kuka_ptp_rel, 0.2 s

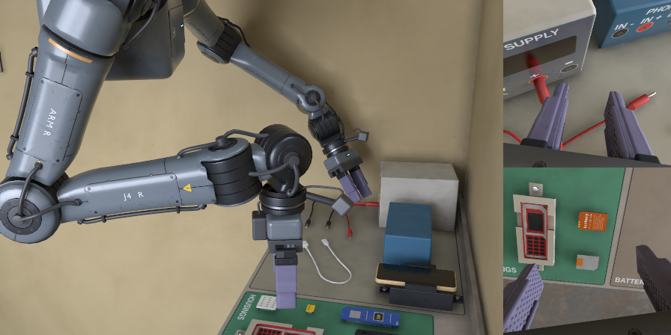R joints -31 -4 -2 135 -18 -104 -162, 247 -204 184, 1 1 -100, -2 -100 -1, 94. L joints 27 60 -58 73 -32 8 -137, 498 408 81, 42 -41 -81, -70 -72 0, 38. Torso joints 598. Base. Camera 188 -970 623, 2 95 -31, 100 -3 -3

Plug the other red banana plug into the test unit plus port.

R: PTP_REL {A1 -0.08, A2 0.02, A3 -0.03, A4 0.03, A5 -0.01, A6 0.03, A7 0.04}
L: PTP_REL {A1 5.04, A2 -1.58, A3 -4.57, A4 -3.87, A5 -6.06, A6 5.81, A7 -10.44}
L: GRIP(39.5)
